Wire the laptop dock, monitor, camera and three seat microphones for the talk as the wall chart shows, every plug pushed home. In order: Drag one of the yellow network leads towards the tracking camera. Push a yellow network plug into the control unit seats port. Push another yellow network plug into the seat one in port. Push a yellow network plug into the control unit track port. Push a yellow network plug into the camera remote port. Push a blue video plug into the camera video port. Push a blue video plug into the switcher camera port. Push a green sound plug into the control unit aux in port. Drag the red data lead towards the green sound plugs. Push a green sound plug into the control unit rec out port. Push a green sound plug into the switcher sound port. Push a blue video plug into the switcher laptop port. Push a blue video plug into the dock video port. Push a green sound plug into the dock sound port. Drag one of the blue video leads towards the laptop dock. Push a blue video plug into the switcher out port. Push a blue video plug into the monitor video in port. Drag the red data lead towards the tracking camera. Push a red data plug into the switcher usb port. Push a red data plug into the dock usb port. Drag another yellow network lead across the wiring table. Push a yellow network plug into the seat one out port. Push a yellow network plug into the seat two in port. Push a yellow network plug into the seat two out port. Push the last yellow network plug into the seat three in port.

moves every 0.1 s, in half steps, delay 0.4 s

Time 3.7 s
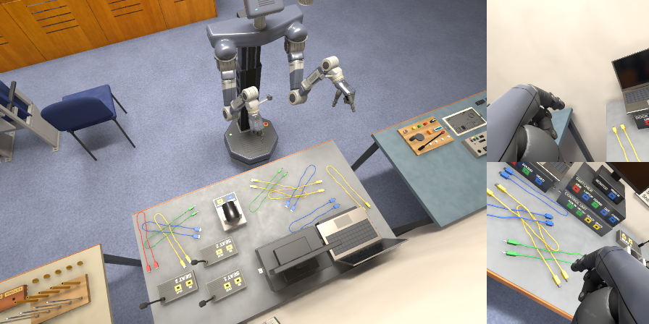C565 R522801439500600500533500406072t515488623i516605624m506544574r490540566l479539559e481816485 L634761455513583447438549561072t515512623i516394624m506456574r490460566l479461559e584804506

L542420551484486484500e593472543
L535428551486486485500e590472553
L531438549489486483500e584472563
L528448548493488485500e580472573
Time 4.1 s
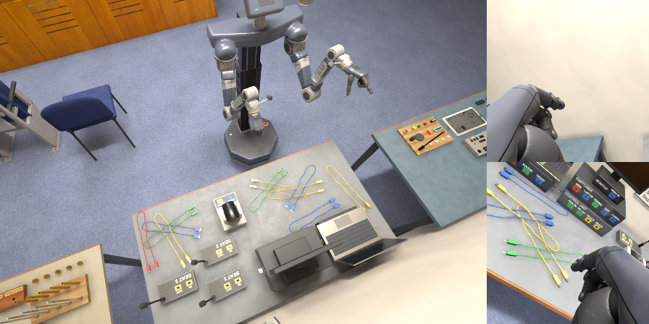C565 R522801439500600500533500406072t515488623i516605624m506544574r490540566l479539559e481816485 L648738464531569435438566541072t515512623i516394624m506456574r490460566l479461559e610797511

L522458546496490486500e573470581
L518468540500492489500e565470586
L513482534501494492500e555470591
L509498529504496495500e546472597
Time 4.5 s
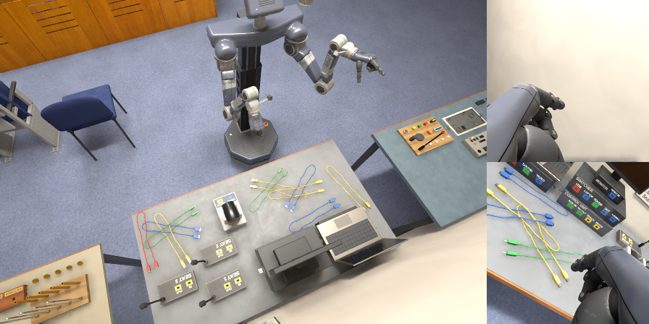C565 R522801439500600500533500406072t515488623i516605624m506544574r490540566l479539559e481816485 L656726473544561433442575531072t515512623i516394624m506456574r490460566l479461559e624792520

L507512524506500500500e536472597
L503524520509502505500e526472600
L502536520511502510500e517472595
L503546522512502515500e509474594
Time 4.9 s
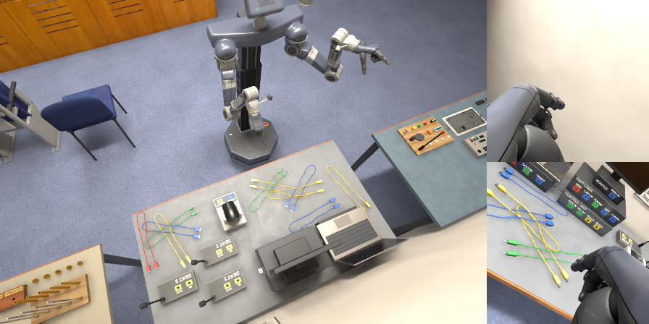C565 R522801439500600500533500406072t515488623i516605624m506544574r490540566l479539559e481816485 L660720481552557436446580528072t515512623i516394624m506456574r490460566l479461559e639785539

L503554522511500517500e502476592
L504558525510498520500e495476587
L505560529511498523500e490476581
L506560532511496523500e487478574
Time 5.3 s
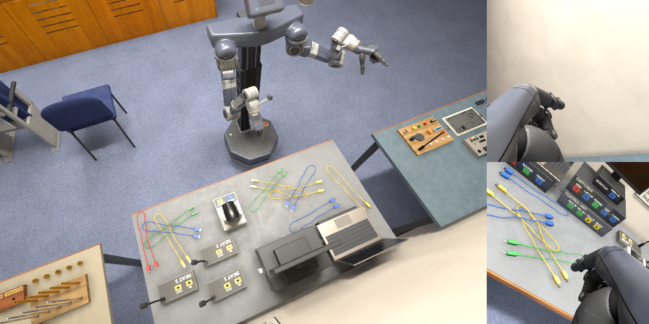C565 R522801439500600500533500406072t515488623i516605624m506544574r490540566l479539559e481816485 L662729486547566441441573535072t515512623i516394624m506456574r490460566l479461559e646778565

L505558534508494524500e482478568
L503554533507494524500e481480561
L501550534507492522500e481482553
L501546532505492521500e480482544
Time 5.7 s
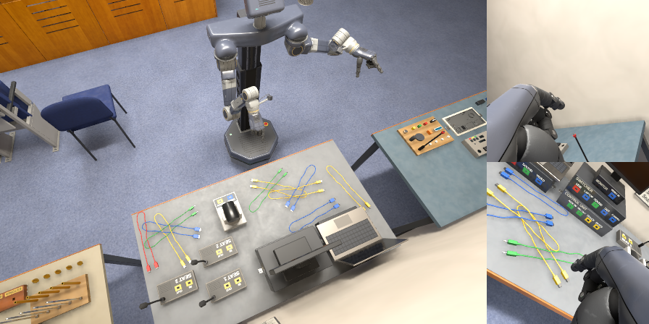C565 R522801439500600500533500406072t515488623i516605624m506544574r490540566l479539559e481816485 L663741491538576447431561538072t515512623i516394624m506456574r490460566l479461559e644774580

R497500501 L500540530504492518500e481486542
L499534527503494516500e482486534
L496526522504494512500e488486521
L497518516503496510500e492492516
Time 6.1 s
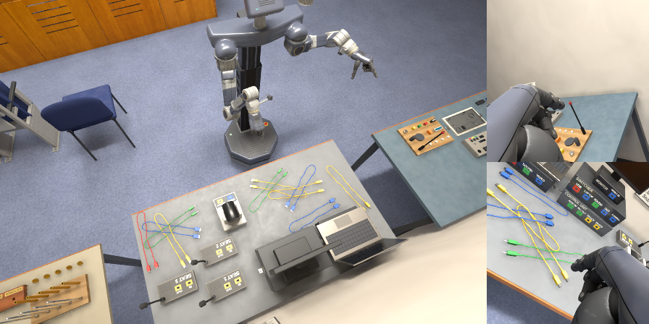C565 R522801439500600500533500406072t515488623i516605624m506544574r490540566l479539559e481816485 L664753498527584453420547537072t515512623i516394624m506456574r490460566l479461559e640770594

L498512512502498507500e493496513
hold
hold
hold
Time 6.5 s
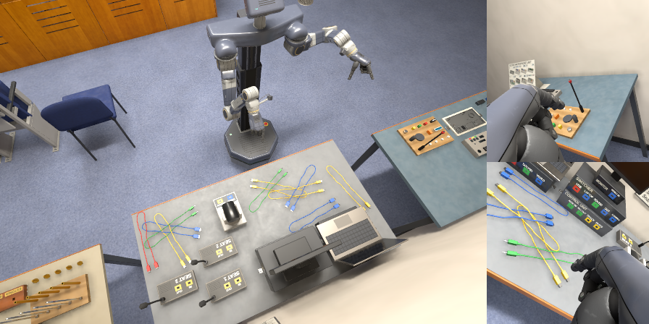C565 R522801439500600500533500406072t515488623i516605624m506544574r490540566l479539559e481816485 L664761503520588456413536534072t515512623i516394624m506456574r490460566l479461559e636768602

hold
hold
L495496502
L493496502
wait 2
R484484498498506495500t500502500i500499500e452482475 L497498503
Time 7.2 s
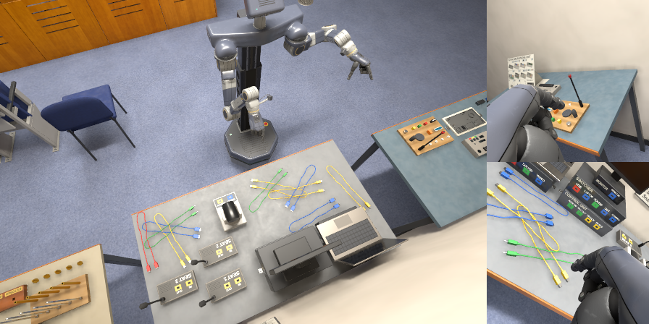C565 R522801439500600500533500406072t515488623i516605624m506544574r490540566l479539559e481816485 L664762504518588457412534534072t515512623i516394624m506456574r490460566l479461559e635767603

R469472498494514492500t500510501i500491501e415468457
R444466495495520490500t500513501i500488501e401462461
R418458492494524487500t500515501i500484501e397460472
R398450489492528487500t500513500i500486500e395460486
